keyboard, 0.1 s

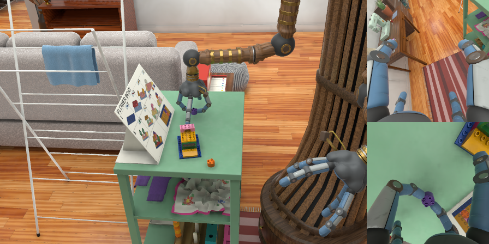R -22 1074 1629, -2 100 -5, -97 -1 24, 27, tips 0 -24 162, 136 0 165, 0 23 162, -134 0 168. L 287 827 789, -75 65 -7, -16 -8 98, 195, tips 0 110 179, 110 0 179, 0 -110 179, -110 0 179. Base. Camera 1869, -4 57 82, 100 7 0

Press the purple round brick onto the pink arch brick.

R> a1 r20 s6 q3 x15 index -2 0 1 ring 2 0 1
